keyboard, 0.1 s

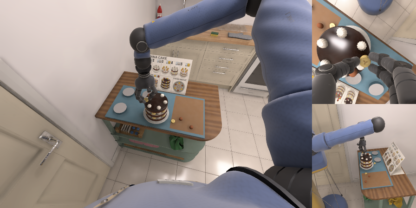R -61 579 509, 0 100 0, -96 0 -29, 19, tips 0 -21 177, 15 20 177, -15 21 178. Base. Head -8 51. Camera 1636, 0 78 62, 100 0 0

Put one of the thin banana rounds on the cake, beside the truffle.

> d1 f2 x15
